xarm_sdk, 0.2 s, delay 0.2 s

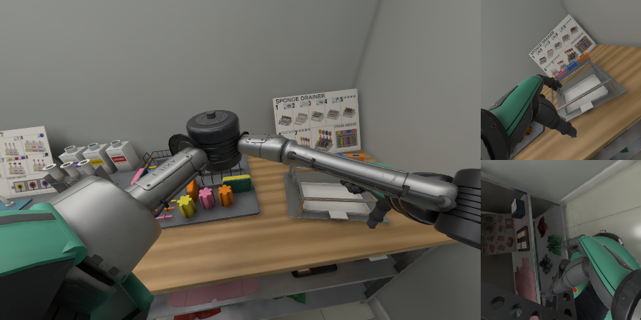R 73 -223 583, 55 83 -9, 57 -45 -69, 96, tips 15 -12 123, 21 106 124, 4 106 125, -13 107 122, -28 104 102. L 489 -36 980, 25 11 -96, -86 -42 -28, 96, tips 15 10 124, 24 -102 125, 7 -103 126, -10 -41 66, -22 -39 60. Base. Head 32 28. Camera 147 48 1283, 67 47 -58, 52 -85 -8
right.set_servo_cartesian([72.7, -222.6, 582.7, -97.0, -45.9, -28.3])
right.set_gripper_position(850)
right.move_thumb(15.0, -12.1, 123.0)
right.move_index(21.1, 105.7, 124.2)
right.move_middle(4.0, 106.4, 125.3)
right.move_ring(-12.5, 106.7, 121.6)
right.move_little(-28.2, 104.4, 102.2)
left.set_servo_cartesian([488.7, -36.3, 980.3, -163.8, -0.5, -64.1])
left.set_gripper_position(850)
left.move_thumb(15.2, 9.7, 123.7)
left.move_index(23.7, -101.8, 125.1)
left.move_middle(6.8, -103.3, 125.6)
left.move_ring(-10.1, -40.6, 65.6)
left.move_little(-21.6, -38.6, 59.7)
base.move(0.0, 0.0, 0.0)
head.move(32.1, 28.0)

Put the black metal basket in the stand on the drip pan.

right.set_servo_cartesian([72.6, -222.2, 582.8, -97.1, -45.9, -28.2])
right.move_thumb(14.9, -12.0, 123.1)
right.move_index(21.1, 105.6, 124.3)
right.move_middle(3.9, 106.3, 125.3)
right.move_ring(-12.6, 106.7, 121.6)
right.move_little(-28.2, 104.3, 102.2)
left.set_servo_cartesian([508.3, 76.0, 1000.8, -166.2, -0.2, -61.4])
left.move_thumb(15.2, 12.0, 122.7)
left.move_index(23.7, -105.0, 124.6)
left.move_middle(6.7, -106.2, 125.5)
left.move_ring(-10.2, -40.7, 65.2)
left.move_little(-21.3, -38.6, 59.8)
base.move(0.0, 0.1, 0.0)
head.move(31.9, 28.0)
